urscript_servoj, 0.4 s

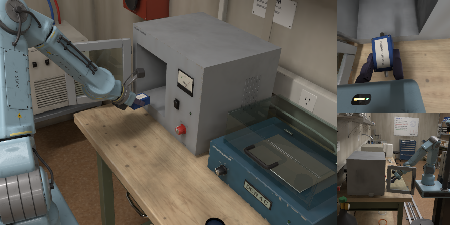R joints -79 36 -52 127 11 -19 -144, 515 269 995, 79 10 -61, 13 -99 1, 41. Torso joints 520. Camera -26 -685 1646, 48 70 -53, 84 -55 4
servoj([-1.3854, 0.6275, -0.9058, 2.2167, 0.1887, -0.3357, -2.5149])
rq_move(110)
set_torso([0.520])

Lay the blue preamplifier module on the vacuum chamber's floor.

servoj([-1.2479, 0.6682, -0.8230, 2.0892, 0.1165, -0.2922, -2.4981])
rq_move(143)
